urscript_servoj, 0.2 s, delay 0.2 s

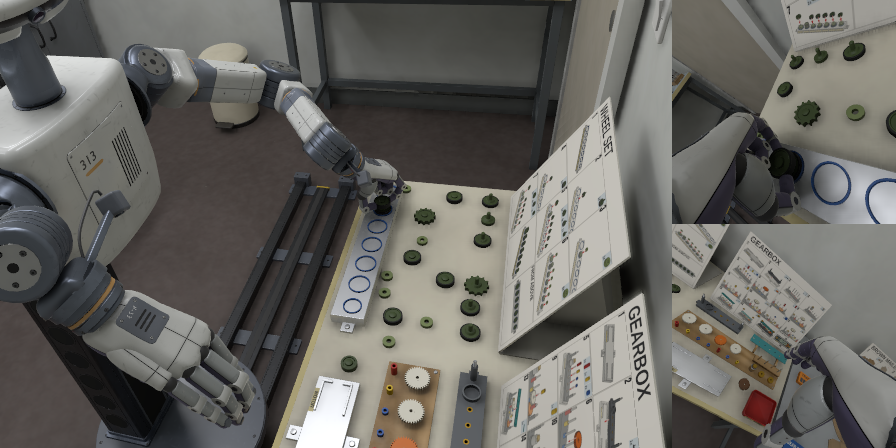R joints 4 112 17 119 98 -65 37, 458 -363 336, 0 0 -100, 100 0 0, 96, tips 15 -12 123, 21 106 124, 4 106 125, -13 107 122, -28 104 102. L joints 43 53 -57 117 26 -100 95, 510 298 31, 1 0 -100, -71 -71 0, 16, tips 16 -25 105, 17 -68 106, 6 -45 62, -10 -43 56, -22 -42 51. Torso joints 655. Base. Camera 747 -654 872, -26 70 -67, 96 26 -9
servoj([0.0619, 1.9556, 0.2902, 2.0848, 1.7063, -1.1355, 0.6502]) # right
rq_move(0) # right
set_thumb([0.015, -0.012, 0.123]) # right
set_index([0.021, 0.106, 0.124]) # right
set_middle([0.004, 0.106, 0.125]) # right
set_ring([-0.013, 0.107, 0.122]) # right
set_little([-0.028, 0.104, 0.102]) # right
servoj([0.7492, 0.9239, -0.9951, 2.0447, 0.4549, -1.7456, 1.6529]) # left
rq_move(211) # left
set_thumb([0.016, -0.025, 0.105]) # left
set_index([0.017, -0.068, 0.106]) # left
set_middle([0.006, -0.045, 0.062]) # left
set_ring([-0.010, -0.043, 0.056]) # left
set_little([-0.022, -0.042, 0.051]) # left
set_torso([0.655])
set_base([0.000, 0.000, 0.0000])

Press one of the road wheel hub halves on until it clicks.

servoj([0.0654, 1.9539, 0.2892, 2.0854, 1.7063, -1.1378, 0.6496]) # right
servoj([0.7559, 0.9236, -0.9895, 2.0521, 0.4663, -1.7622, 1.6466]) # left
rq_move(196) # left
set_thumb([0.015, -0.019, 0.105]) # left
set_index([0.017, -0.071, 0.105]) # left
set_ring([-0.010, -0.043, 0.055]) # left
set_little([-0.022, -0.041, 0.051]) # left
